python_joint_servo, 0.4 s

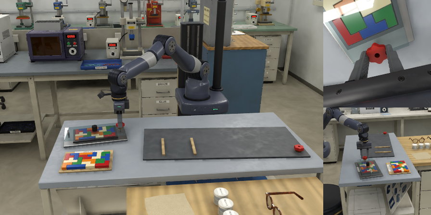R joints 46 63 38 0 79 44, 503 -457 57, 0 -1 -100, -100 -1 0, 34. Torso joints 424. Base. Camera 1924 -412 716, -92 10 -38, 11 99 0
arm.servo_j([0.801, 1.094, 0.663, -0.004, 1.378, 0.760])
arm.gripper.move(0.034)
torso.move(0.424)
base.move(0.000, 0.000, 0.000)

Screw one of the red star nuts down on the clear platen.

arm.servo_j([0.800, 1.094, 0.664, -0.005, 1.380, 0.927])
arm.gripper.move(0.028)
